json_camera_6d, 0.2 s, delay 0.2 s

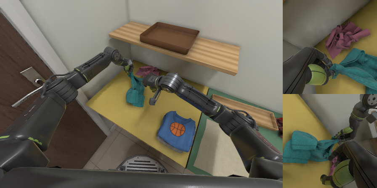R 47 -35 631, 11 29 95, -78 -56 26, 26, tips 15 18 125, 15 74 126, 6 43 74, -10 40 66, -21 39 60. L -86 -149 756, 0 62 79, -52 67 -53, 0, tips 17 -46 123, 21 -61 125, 3 -51 127, -13 -50 122, -28 -51 110. Base. Head 2 52. Camera 605, 0 -61 -79
{"right": {"position": [0.047, -0.035, 0.631], "rotation": [-0.612, 0.774, -0.165, -0.784, -0.565, 0.257], "gripper": 0.026, "thumb": [0.015, 0.018, 0.125], "index": [0.015, 0.074, 0.126], "middle": [0.006, 0.043, 0.074], "ring": [-0.010, 0.040, 0.066], "little": [-0.021, 0.039, 0.060]}, "left": {"position": [-0.086, -0.149, 0.756], "rotation": [0.853, 0.410, -0.322, -0.522, 0.671, -0.526], "gripper": 0.000, "thumb": [0.017, -0.046, 0.123], "index": [0.021, -0.061, 0.125], "middle": [0.003, -0.051, 0.127], "ring": [-0.013, -0.050, 0.122], "little": [-0.028, -0.051, 0.110]}, "base": [0.000, 0.000, 0.000], "head": [0.040, 0.912]}

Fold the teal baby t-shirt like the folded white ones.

{"right": {"position": [0.025, -0.047, 0.655], "rotation": [-0.511, 0.850, -0.126, -0.852, -0.481, 0.207], "gripper": 0.018, "thumb": [0.015, 0.022, 0.124], "index": [0.015, 0.069, 0.125], "middle": [0.006, 0.043, 0.073], "ring": [-0.010, 0.040, 0.065], "little": [-0.022, 0.039, 0.060]}, "left": {"position": [-0.088, -0.149, 0.761], "rotation": [0.853, 0.410, -0.322, -0.521, 0.671, -0.527], "gripper": 0.000, "thumb": [0.017, -0.059, 0.117], "index": [0.020, -0.054, 0.122], "middle": [0.004, -0.043, 0.123], "ring": [-0.013, -0.050, 0.122], "little": [-0.028, -0.052, 0.110]}, "base": [0.000, 0.000, 0.000], "head": [0.042, 0.912]}
